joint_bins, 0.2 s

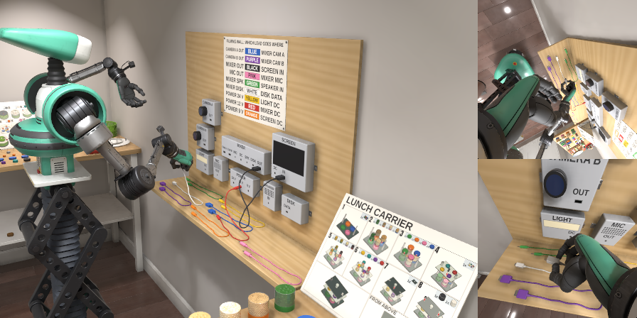R joints 32 17 -52 100 11 -64 78, 498 68 115, 9 52 -85, 99 -16 1, 2, tips 19 34 107, 19 58 109, 7 45 63, -10 42 56, -22 42 51. L joints -21 83 44 120 117 -75 134, 406 253 408, 35 -91 -21, -10 -25 96, 20, tips 15 -29 124, 21 -64 125, 4 -65 125, -12 -65 122, -28 -67 109. Torso joints 390. Base. Camera -320 -1784 737, 49 82 -28, 86 -51 1

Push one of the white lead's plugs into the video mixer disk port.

131 135 140 149 129 102 135 0 128 128 128 128 128 128 128 128 128 128 128 128 128 128 128 128 128 128 128 128 128 128 54 128 128 128 128 128 128 128 128 128 128 128 128 128 128 128 128 128 128 128
